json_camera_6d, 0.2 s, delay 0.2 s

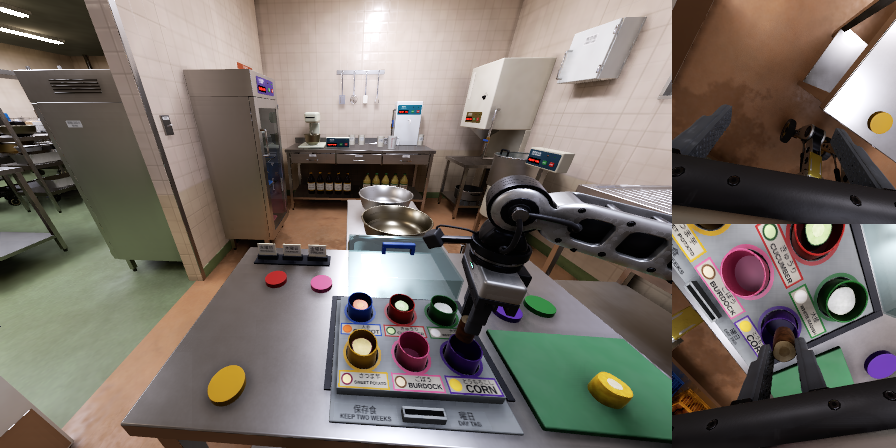R 227 159 378, 0 89 45, 31 -43 85, 25. L -445 123 226, -5 82 56, 95 -14 29, 110. Base. Camera 431, 0 -89 -45
{"right": {"position": [0.227, 0.159, 0.378], "rotation": [-0.952, -0.139, 0.274, 0.307, -0.433, 0.848], "gripper": 0.025}, "left": {"position": [-0.445, 0.123, 0.226], "rotation": [-0.321, -0.548, 0.772, 0.945, -0.139, 0.295], "gripper": 0.110}, "base": [0.000, 0.000, 0.000]}

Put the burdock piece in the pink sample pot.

{"right": {"position": [0.147, 0.160, 0.374], "rotation": [-0.951, -0.144, 0.273, 0.308, -0.431, 0.848], "gripper": 0.023}, "left": {"position": [-0.445, 0.124, 0.226], "rotation": [-0.322, -0.548, 0.772, 0.945, -0.140, 0.294], "gripper": 0.110}, "base": [0.000, 0.000, 0.000]}
